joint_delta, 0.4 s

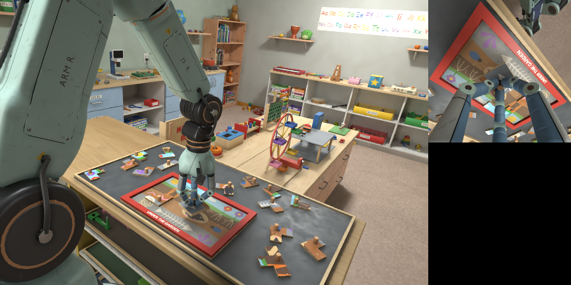R joints 88 20 125 16 35 -115, -1 -392 82, 0 -1 -100, 97 25 0, 6, tips 0 -10 146, 10 6 146, -10 6 146. Torso joints 258. Base. Camera -388 97 511, 53 -76 -39, -80 -60 8

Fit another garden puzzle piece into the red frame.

R506509551523450329494t500511494i485492491m514492491 B500500500
